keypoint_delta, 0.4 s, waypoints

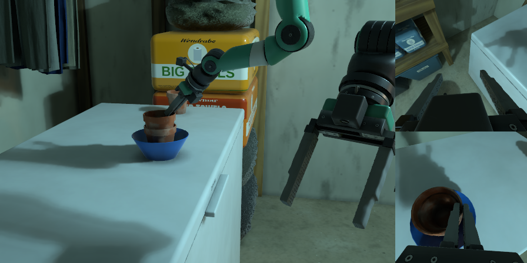R -89 314 1313, -56 70 44, 65 4 76, 6. L 149 226 462, -44 73 -52, -77 0 64, 80. Base. Camera 1318, 0 28 96, 100 1 0

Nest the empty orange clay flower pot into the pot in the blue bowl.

R500509500505500504496500494 L500500500
